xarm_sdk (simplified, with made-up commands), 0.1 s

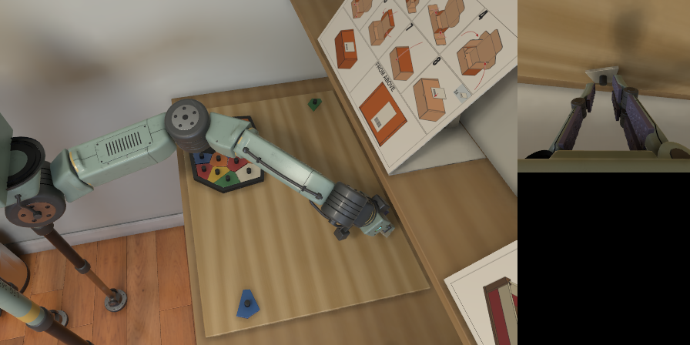R 976 -231 50, 63 9 -77, -14 99 0, 26. Base. Camera 542 -578 859, 19 58 -80, 95 -31 0
arm.set_servo_cartesian([976.5, -231.3, 49.6, 179.8, 39.9, -171.9])
arm.set_gripper_position(187)
base.move(0.0, 0.0, 0.0)

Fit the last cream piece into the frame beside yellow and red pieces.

arm.set_servo_cartesian([982.0, -230.8, 43.4, 179.8, 40.0, -172.1])
arm.set_gripper_position(60)
base.move(0.0, 0.1, 0.0)
